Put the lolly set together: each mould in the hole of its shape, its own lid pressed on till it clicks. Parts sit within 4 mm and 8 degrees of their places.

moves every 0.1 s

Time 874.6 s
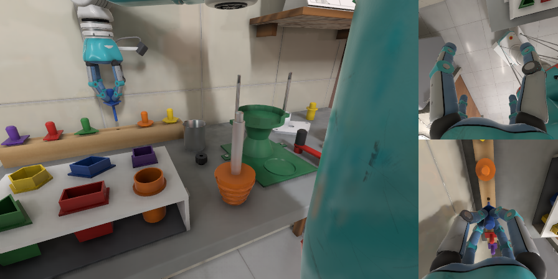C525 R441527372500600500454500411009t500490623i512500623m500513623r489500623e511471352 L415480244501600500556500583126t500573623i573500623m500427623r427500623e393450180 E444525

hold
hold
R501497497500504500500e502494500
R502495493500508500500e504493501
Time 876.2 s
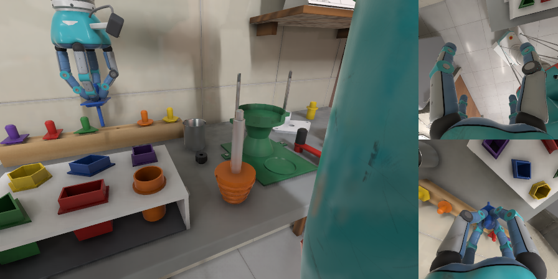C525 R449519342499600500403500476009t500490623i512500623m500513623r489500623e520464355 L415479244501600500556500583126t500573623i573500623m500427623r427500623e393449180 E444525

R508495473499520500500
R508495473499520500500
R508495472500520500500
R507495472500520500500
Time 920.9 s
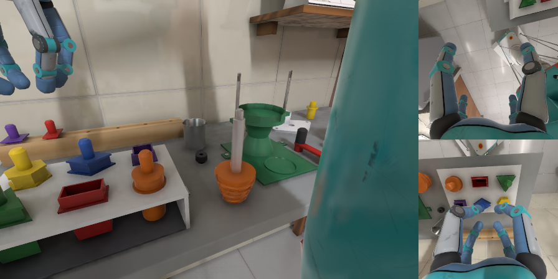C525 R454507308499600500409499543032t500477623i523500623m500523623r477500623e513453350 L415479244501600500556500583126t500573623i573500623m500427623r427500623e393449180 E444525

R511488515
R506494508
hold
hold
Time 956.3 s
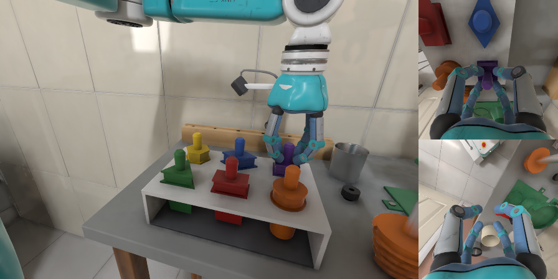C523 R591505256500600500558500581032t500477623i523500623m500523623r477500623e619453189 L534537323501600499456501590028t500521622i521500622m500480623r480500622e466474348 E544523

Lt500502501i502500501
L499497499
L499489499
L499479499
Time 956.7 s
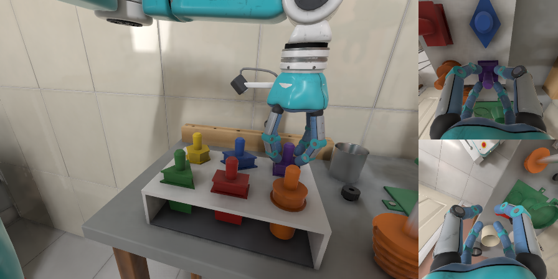C523 R591505256500600500558500581032t500477623i523500623m500523623r477500623e619453189 L534535323501600499457501590032t500523623i523500623m500477623r477500623e466474348 E544523

L499471499
L498467498
L495467495
L492470492
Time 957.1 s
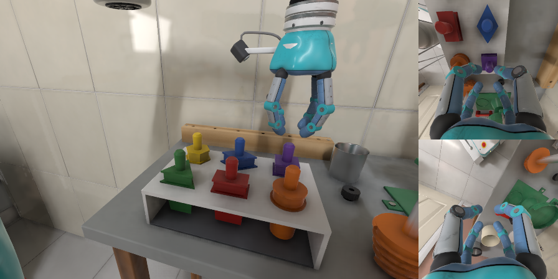C523 R591505256500600500558500581032t500477623i523500623m500523623r477500623e619453189 L533524323501600499456501590033t500523623i523500623m500477623r477500623e465467348 E544523

L492478492
L493485493
L495493496
hold
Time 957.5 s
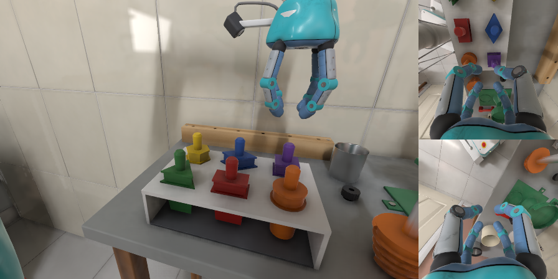C523 R591505256500600500558500581032t500477623i523500623m500523623r477500623e619453189 L530516320501600499456501590033t500523623i523500623m500477623r477500623e463464348 E544523

hold
L500499499
hold
hold
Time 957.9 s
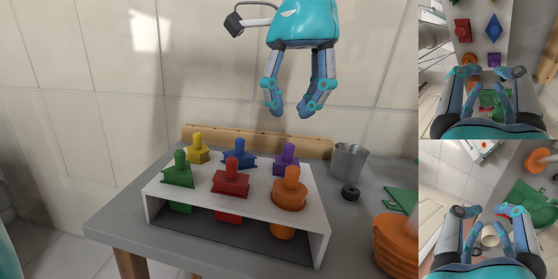C523 R591505256500600500558500581032t500477623i523500623m500523623r477500623e619453189 L530516319501600499456501590033t500523623i523500623m500477623r477500623e463464348 E544523

hold
hold
hold
hold
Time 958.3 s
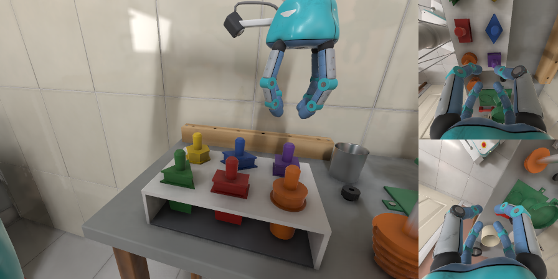C523 R591505256500600500558500581032t500477623i523500623m500523623r477500623e619453189 L530516319501600499456501590033t500523623i523500623m500477623r477500623e463464348 E544523

done
